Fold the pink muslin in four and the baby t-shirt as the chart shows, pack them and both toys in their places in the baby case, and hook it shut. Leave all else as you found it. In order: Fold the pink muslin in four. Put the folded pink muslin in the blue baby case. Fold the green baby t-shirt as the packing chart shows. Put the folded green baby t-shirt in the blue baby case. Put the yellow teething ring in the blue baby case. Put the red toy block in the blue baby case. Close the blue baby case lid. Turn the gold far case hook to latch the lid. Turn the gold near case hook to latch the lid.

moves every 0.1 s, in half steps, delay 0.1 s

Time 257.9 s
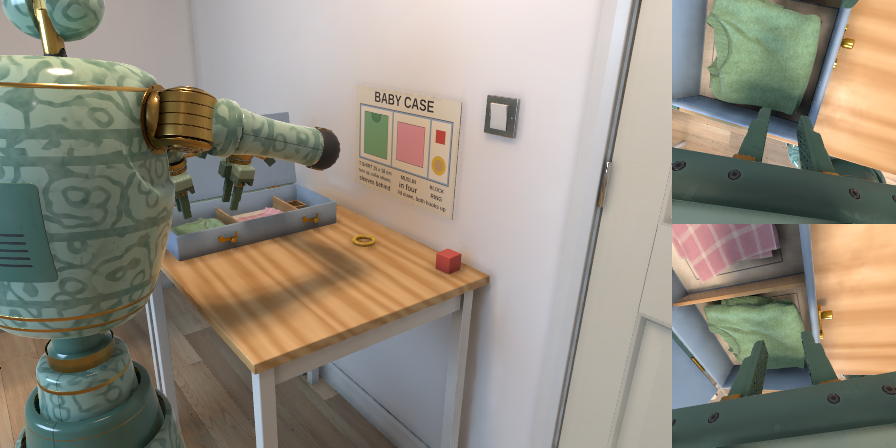C521 R432620594475597506557519420042e493567537 L402619578504596527558520421031e329568582

R548476487501502491504 L463460498494490496500
R551476484501502491500 L461458497495490498500
R555478482499502492504 L459462498495490498500
R556482484499502492500 L459466498494490496500
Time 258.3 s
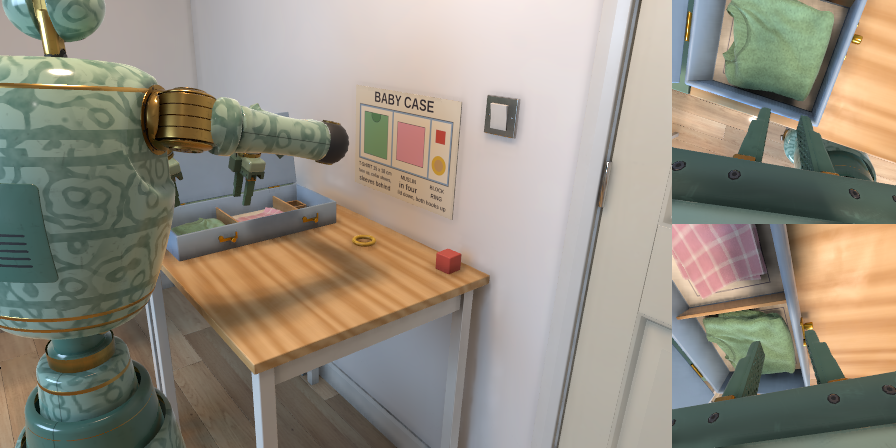C521 R440616592480598507557517419046e498563533 L395611578505597524564515424031e323563584

R554488485499502492504 L461472499494490496500
R556492484499502492500 L460478500495490498500e458488502
R562496482501502491504 L457482499495490498500
R567498480501502491500 L455484499495488498500
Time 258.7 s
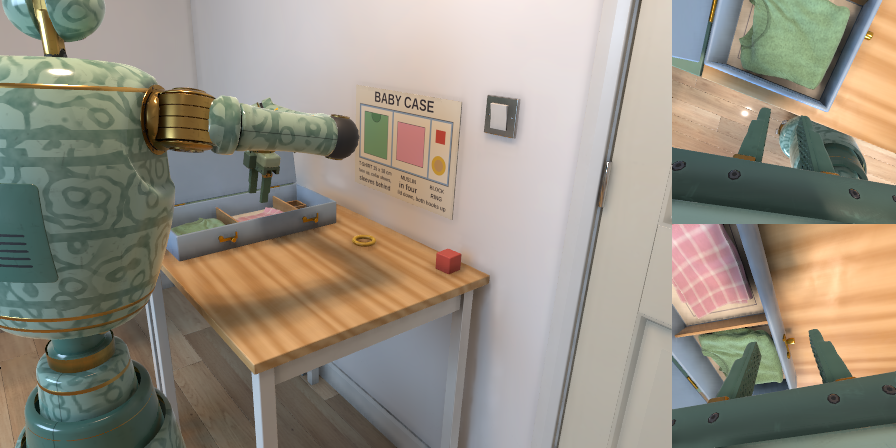C521 R454613588486599507556513418058e504558525 L386605578507598521570510429031e311558585

R574498480498502490503 L453486498493488498500
R582498479498502490500 L449486499493488498500
R589498476500504489504 L444486499495486498500
R592496473500504489500 L442486500494486496500e436496487
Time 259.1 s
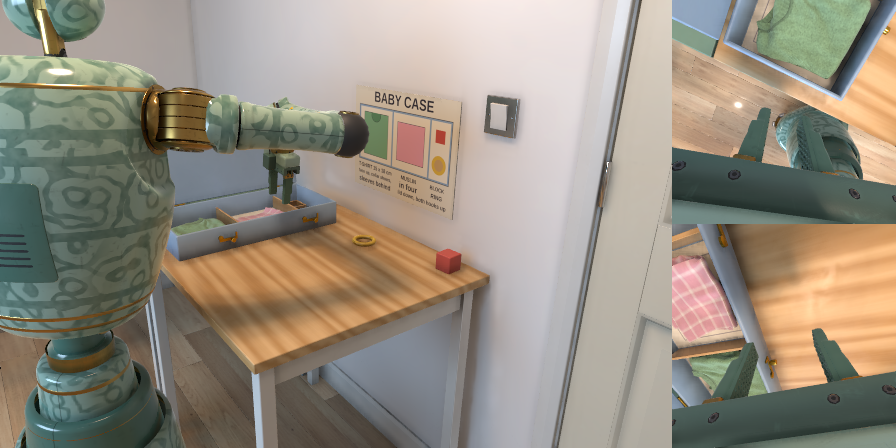C521 R470613584493600507556510418065e508555516 L376602578507598517576506435031e300555584

R592496473500502489504 L442486500492486496500e434498483
R595498474501502491500 L441488500492486496500e436496481
R595498474501502491504 L442488500495488498500e437492478
R594498472500504489500 L444490499495488498500
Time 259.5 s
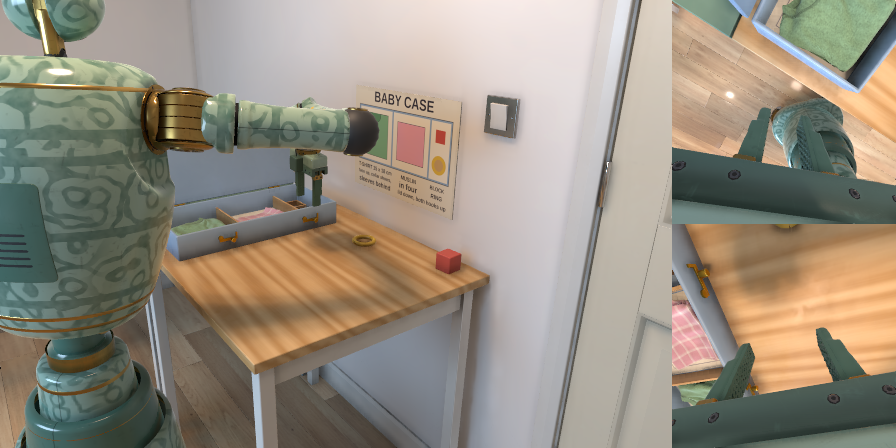C521 R490613579499600507555507417073e512552505 L363599578509599514582500443031e286555580

R589498474500504489503 L447490500495488498500
R585500476499502492500 L447492500493488498500
R580498480499502492504 L451492501493488498500
R574498480499502492500 L456492501495490498500
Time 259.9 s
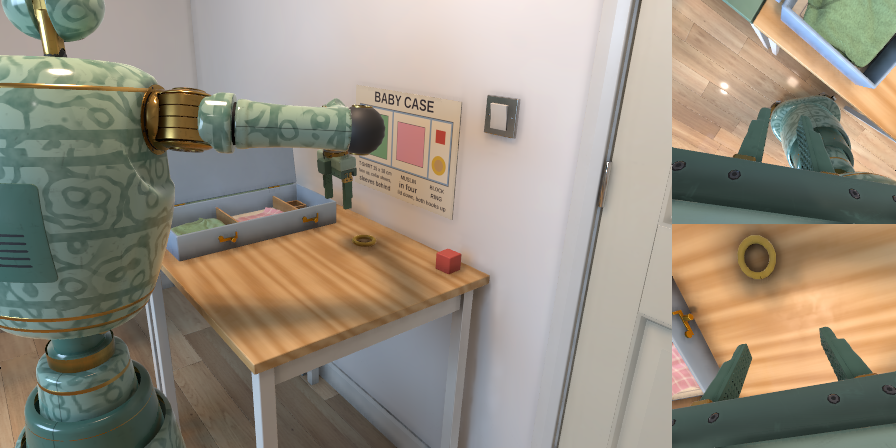C521 R508612574506600507554503416080e513550498 L352597578510599511587496450031e274553573

R565498481502502493504 L460494502497492497500
R556498484500502494500 L468494499497492499500
R545498488501502496504 L474494499497494499500
R531500491501500496500 L481496500497496499500
